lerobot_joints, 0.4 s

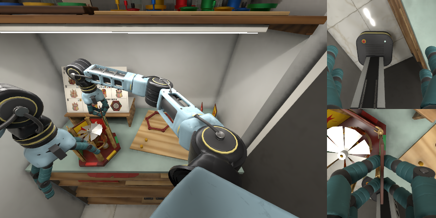R joints 87 40 -73 66 -103 101 -38, 596 -307 1068, 5 -6 -100, -48 -88 3, 0, tips 19 -6 130, 19 7 130, -19 7 131, -19 -6 130. L joints 100 2 -83 84 -80 99 -6, 403 -80 1114, 0 0 -100, 0 -100 0, 112, tips 19 66 131, 19 -66 131, -19 -66 131, -19 66 131. Torso joints 745. Base. Head -60 39. Camera 98 -76 1456, 39 -67 -63, -86 -50 0
{"right_j1.pos": 87.0, "right_j2.pos": 39.7, "right_j3.pos": -73.4, "right_j4.pos": 65.6, "right_j5.pos": -102.9, "right_j6.pos": 100.9, "right_j7.pos": -37.7, "right_grip.pos": 0, "right_thumb_x.pos": 18.8, "right_thumb_y.pos": -6.0, "right_thumb_z.pos": 130.0, "right_index_x.pos": 18.6, "right_index_y.pos": 7.3, "right_index_z.pos": 130.3, "right_middle_x.pos": -18.6, "right_middle_y.pos": 6.7, "right_middle_z.pos": 130.6, "right_ring_x.pos": -18.6, "right_ring_y.pos": -6.5, "right_ring_z.pos": 130.2, "left_j1.pos": 100.3, "left_j2.pos": 1.7, "left_j3.pos": -82.6, "left_j4.pos": 84.2, "left_j5.pos": -80.5, "left_j6.pos": 98.6, "left_j7.pos": -6.1, "left_grip.pos": 100, "left_thumb_x.pos": 18.6, "left_thumb_y.pos": 66.1, "left_thumb_z.pos": 131.0, "left_index_x.pos": 18.6, "left_index_y.pos": -66.1, "left_index_z.pos": 131.0, "left_middle_x.pos": -18.6, "left_middle_y.pos": -66.1, "left_middle_z.pos": 131.0, "left_ring_x.pos": -18.6, "left_ring_y.pos": 66.1, "left_ring_z.pos": 131.0, "t1.pos": 745.2, "forward.pos": 0.0, "left.pos": 0.0, "turn_left.pos": 0.0, "pan.pos": -59.8, "tilt.pos": 39.2}

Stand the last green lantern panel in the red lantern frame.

{"right_j1.pos": 79.5, "right_j2.pos": 40.7, "right_j3.pos": -75.3, "right_j4.pos": 66.7, "right_j5.pos": -104.7, "right_j6.pos": 92.4, "right_j7.pos": -37.0, "right_grip.pos": 0, "right_thumb_x.pos": 18.8, "right_thumb_y.pos": 16.0, "right_thumb_z.pos": 118.1, "right_index_x.pos": 18.6, "right_index_y.pos": -28.0, "right_index_z.pos": 103.7, "right_middle_x.pos": -18.6, "right_middle_y.pos": -29.2, "right_middle_z.pos": 100.8, "right_ring_x.pos": -18.6, "right_ring_y.pos": 27.7, "right_ring_z.pos": 103.8, "left_j1.pos": 100.3, "left_j2.pos": 1.7, "left_j3.pos": -82.6, "left_j4.pos": 84.2, "left_j5.pos": -80.5, "left_j6.pos": 98.6, "left_j7.pos": -6.1, "left_grip.pos": 100, "left_thumb_x.pos": 18.6, "left_thumb_y.pos": 66.1, "left_thumb_z.pos": 131.0, "left_index_x.pos": 18.6, "left_index_y.pos": -66.1, "left_index_z.pos": 131.0, "left_middle_x.pos": -18.6, "left_middle_y.pos": -66.1, "left_middle_z.pos": 131.0, "left_ring_x.pos": -18.6, "left_ring_y.pos": 66.2, "left_ring_z.pos": 131.0, "t1.pos": 745.2, "forward.pos": 0.1, "left.pos": 0.2, "turn_left.pos": 0.0, "pan.pos": -59.6, "tilt.pos": 39.2}
